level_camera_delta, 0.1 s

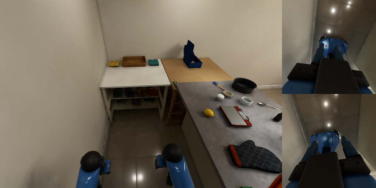R 125 729 268, -2 99 16, 99 0 10, 74. L -193 729 236, -1 99 16, 100 0 10, 31. Base. Head -6 40. Camera 962, 0 64 76, 100 0 0

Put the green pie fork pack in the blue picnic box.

R500500500 L500500500 B539500499 E501500
